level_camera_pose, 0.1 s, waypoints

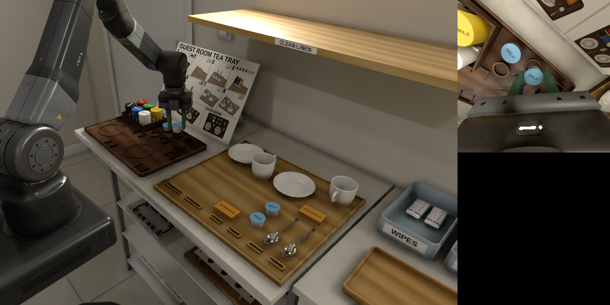R -165 544 1064, 0 100 -1, 100 0 -2, 38. Base. Camera 1459, 2 52 85, 100 -4 0
R459636516500600499600500498038 B500500500

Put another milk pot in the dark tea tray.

R458638517500600499600500498034
